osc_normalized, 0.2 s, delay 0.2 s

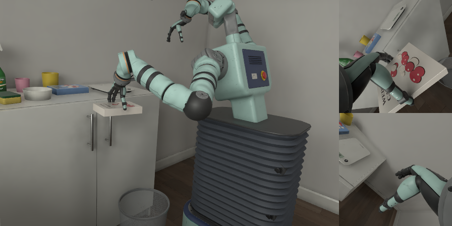R 466 35 1093, 0 0 -100, 100 0 0, 81, tips 13 -10 103, 18 89 104, 3 90 105. L 311 519 812, 1 0 -100, -98 18 -1, 81, tips 13 19 99, 18 -98 99, 3 -99 100. Camera -470 1090 1039, 64 -73 -25, -73 -68 7

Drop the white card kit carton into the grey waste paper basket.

[0.000, 0.000, 0.000, 0.000, 0.000, 0.000, -1.00, 0.000, 0.000, 0.000, 0.000, 0.000, 0.000, 0.000, 0.000, 0.000, -0.001, -0.090, -0.289, 0.001, -0.004, -0.024, -1.00, 0.000, 0.000, 0.000, 0.000, 0.000, 0.000, 0.000, 0.000, 0.000]
